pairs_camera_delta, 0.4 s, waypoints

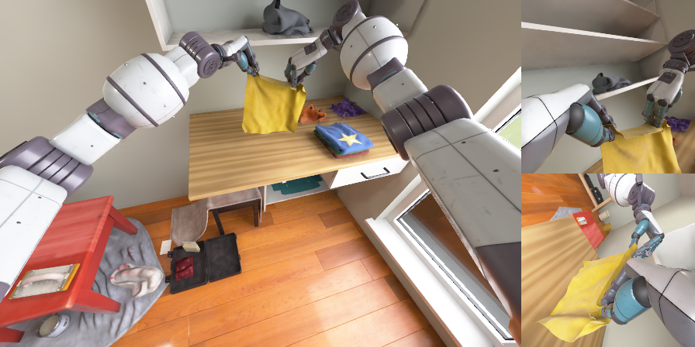R 144 -393 746, -14 25 96, -97 15 -19, 0, tips 20 44 154, 29 60 154, 6 60 154. L -28 -402 671, 47 15 87, -14 99 -9, 0, tips 21 -48 154, 32 -63 155, 5 -58 153. Base. Head 0 46. Camera 1351, 0 -69 -72

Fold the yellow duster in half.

R: position x=+0 y=+0 z=+0 rotation rx=+0.0 ry=+0.3 rz=-0.3 thumb thumb_x=+6 thumb_y=+33 thumb_z=-13 index index_x=-1 index_y=-19 index_z=-9 middle middle_x=+1 middle_y=-9 middle_z=-6 | L: position x=+0 y=+0 z=+0 rotation rx=+0.0 ry=+0.0 rz=-0.1 thumb thumb_x=+4 thumb_y=-33 thumb_z=-14 index index_x=-4 index_y=+22 index_z=-10 middle middle_x=+1 middle_y=+8 middle_z=-4 | base forward=+0 left=+0 turn_left=+0.0 | head pan=+0.1 tilt=+0.0
